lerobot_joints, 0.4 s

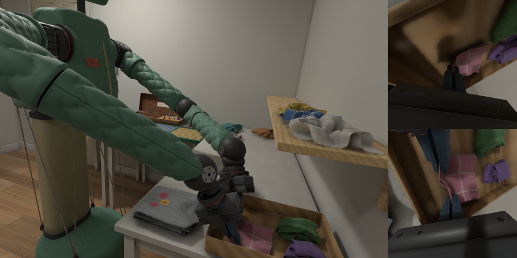R joints 88 49 -121 86 -111 30 -36, 918 -379 811, 49 15 -86, 87 -6 49, 3. L joints 60 -1 -73 58 -119 54 109, 917 -304 813, 25 -50 -83, 76 -43 49, 3. Torso joints 747. Base. Camera 931 -849 1213, -29 92 -25, 94 32 8
{"right_j1.pos": 88.2, "right_j2.pos": 49.4, "right_j3.pos": -120.9, "right_j4.pos": 86.4, "right_j5.pos": -110.8, "right_j6.pos": 29.7, "right_j7.pos": -35.6, "right_grip.pos": 3, "left_j1.pos": 60.2, "left_j2.pos": -1.3, "left_j3.pos": -72.9, "left_j4.pos": 57.7, "left_j5.pos": -119.3, "left_j6.pos": 53.5, "left_j7.pos": 109.3, "left_grip.pos": 3, "t1.pos": 747.3, "forward.pos": 0.0, "left.pos": 0.0, "turn_left.pos": 0.0}

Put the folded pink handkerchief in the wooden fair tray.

{"right_j1.pos": 88.1, "right_j2.pos": 49.4, "right_j3.pos": -120.8, "right_j4.pos": 86.2, "right_j5.pos": -109.8, "right_j6.pos": 29.6, "right_j7.pos": -36.3, "right_grip.pos": 17, "left_j1.pos": 60.3, "left_j2.pos": -1.4, "left_j3.pos": -73.2, "left_j4.pos": 57.4, "left_j5.pos": -119.5, "left_j6.pos": 54.3, "left_j7.pos": 109.8, "left_grip.pos": 17, "t1.pos": 747.2, "forward.pos": -0.1, "left.pos": 0.0, "turn_left.pos": 0.0}
